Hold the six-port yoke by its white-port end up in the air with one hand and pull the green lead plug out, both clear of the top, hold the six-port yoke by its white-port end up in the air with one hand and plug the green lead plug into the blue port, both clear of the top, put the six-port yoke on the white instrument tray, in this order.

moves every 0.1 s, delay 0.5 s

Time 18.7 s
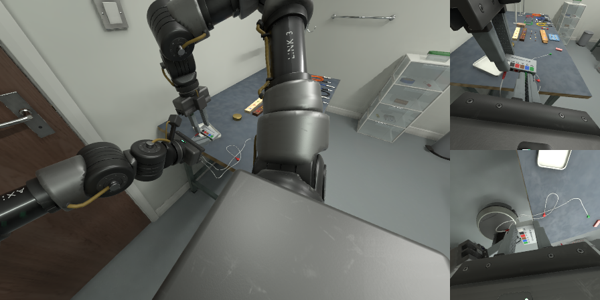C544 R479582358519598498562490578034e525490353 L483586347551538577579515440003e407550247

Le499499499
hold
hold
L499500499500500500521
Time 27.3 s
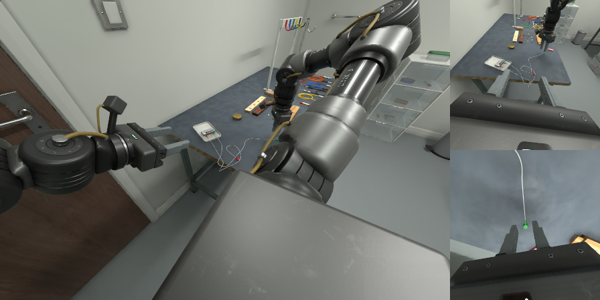C544 R564618396501600500496500600030e586515346 L469566326553539576577515438060e390533226

R500504500500500500497
R501509500
R501515500
R501518500
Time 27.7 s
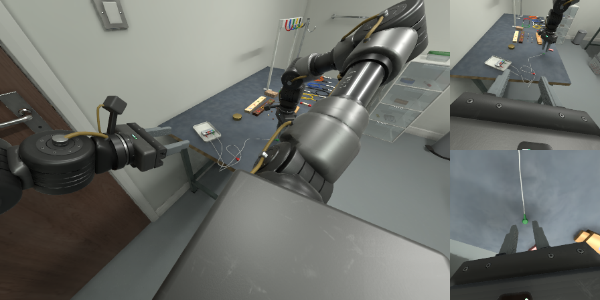C544 R566619395500600500498500600030e587515346 L469566326553539576577515438060e390533226

R500516500
R500513500
hold
hold
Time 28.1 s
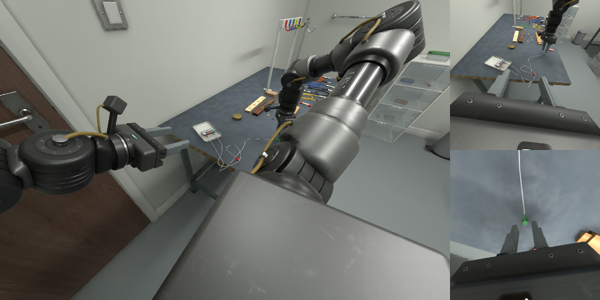C544 R567622395500600500498500600027e587517347 L469566326553539576577515438060e390533226

hold
R500500500500500500482
R500500500
hold
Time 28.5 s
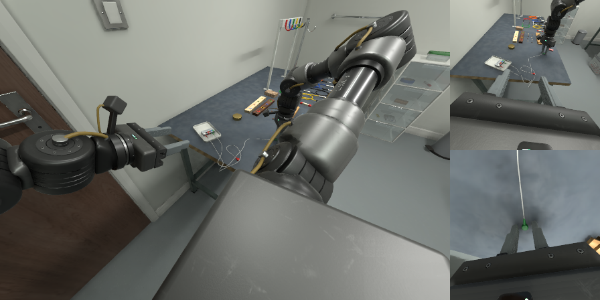C544 R567627395500600500498500600027e587520349 L469566326553539576577515438060e390533226

hold
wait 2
R499499499500504500496
R498500497500511500504
R496500496500517500500
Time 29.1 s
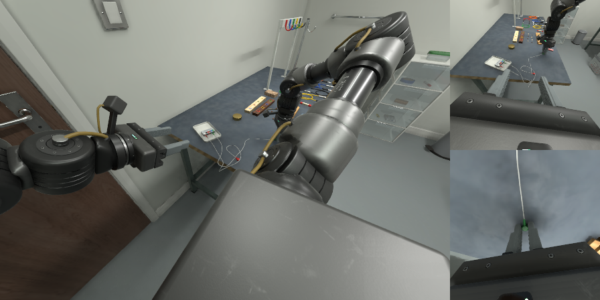C544 R567627396500600500498500600013e587520349 L469566326553539576577515438060e390533226

R496500495500519500500
R496499496500519500500
R496499496500519500500
R496499496500520500500
R496500496500520500500
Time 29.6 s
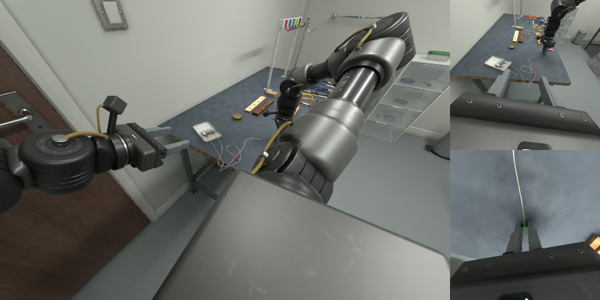C544 R566627395500600500510500600013e588521349 L469566326553539576577515438060e390533226

R496500495500519500500
R496500495500519500500
R497500497500515500517
R498500498500508500500
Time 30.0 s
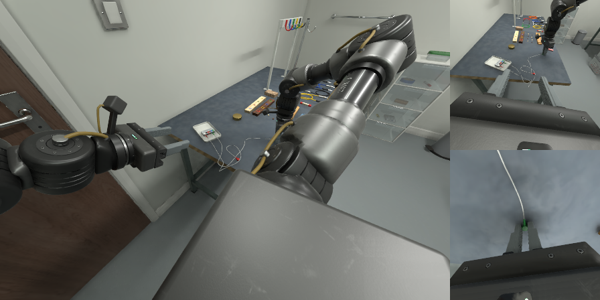C544 R564627393500600500538500592013e589521348 L469566326553539576577515438060e390533226

R499500499
hold
R500499500500500500500
hold
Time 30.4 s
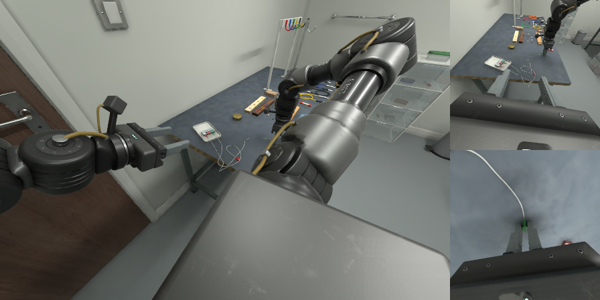C544 R563627392500600500557500582013e590522348 L469566326553539576577515438060e390533226

hold
hold
R500494500
R500486500500500500530
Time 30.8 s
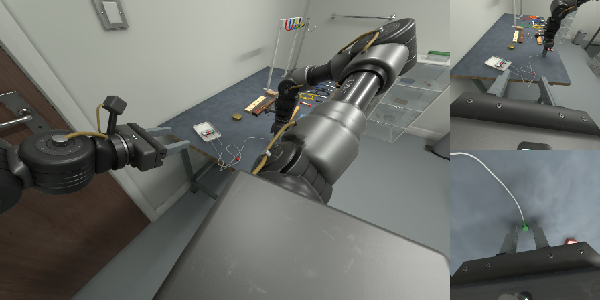C544 R563627392500600500558500581030e590522348 L469566326553539576577515438060e390533226

R500471499
R500459499
R500452499
R500453500
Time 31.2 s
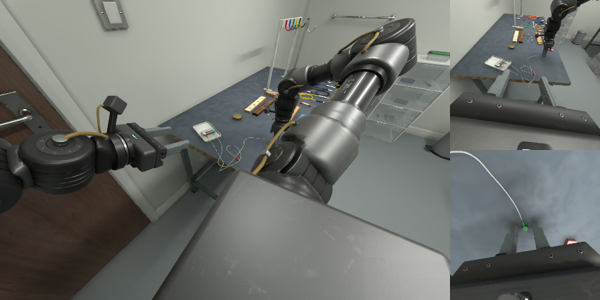C544 R563627392500600500558500581030e590522347 L469566326553539576577515438060e390533226

R499464500
R499476500
R500488500
hold
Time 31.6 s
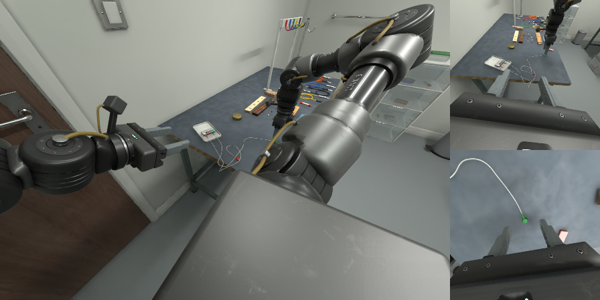C544 R563613392500600500558500581060e590515343 L469566326553539576577515438060e390533226

hold
hold
hold
hold
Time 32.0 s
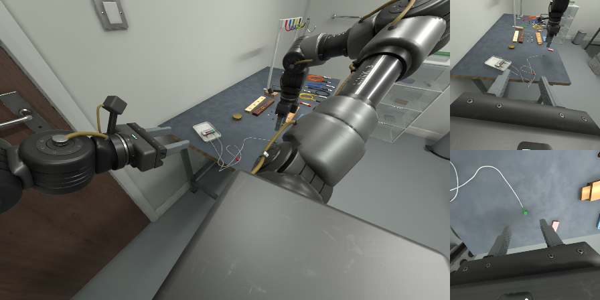C544 R563602392500600500558500581060e589509339 L469566326553539576577515438060e390533226

hold
hold
hold
hold
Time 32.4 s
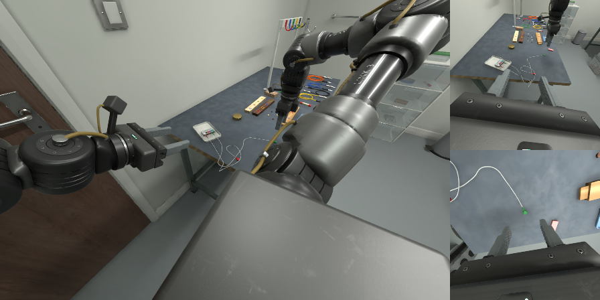C544 R563602392500600500558500581060e589509339 L469566326553539576577515438060e390533226

hold
hold
hold
hold
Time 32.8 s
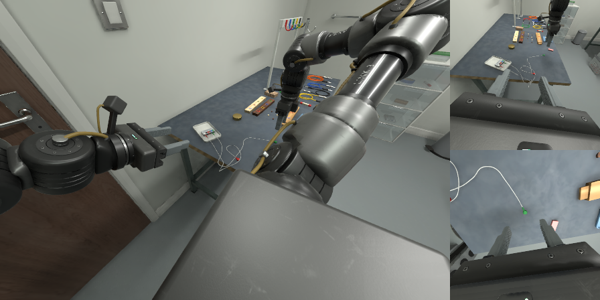C544 R563602392500600500558500581060e589509339 L469566326553539576577515438060e390533226

hold
hold
hold
hold
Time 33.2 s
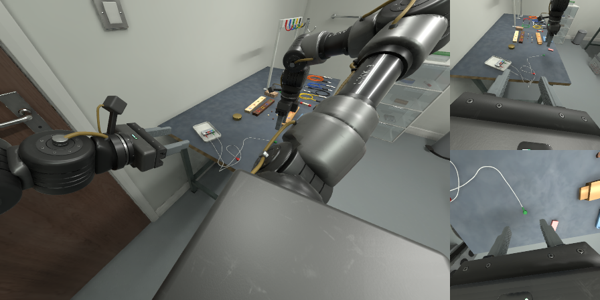C544 R563602392500600500558500581060e589509339 L469566326553539576577515438060e390533226

done
